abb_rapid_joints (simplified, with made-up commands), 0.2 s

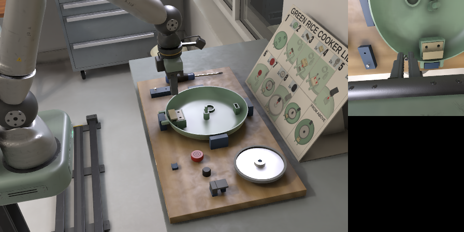R joints -10 17 1 114 0 49 10, 475 85 108, 0 0 -100, 2 -100 0, 8. Torso joints 486. Camera 349 -932 778, 9 79 -60, 98 -17 -7
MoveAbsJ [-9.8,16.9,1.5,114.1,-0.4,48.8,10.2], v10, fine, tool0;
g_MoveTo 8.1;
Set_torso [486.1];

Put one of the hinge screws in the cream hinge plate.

MoveAbsJ [-4.8,16.9,-0.1,114.9,0.0,48.0,3.6], v300, fine, tool0;
g_MoveTo 6.1;
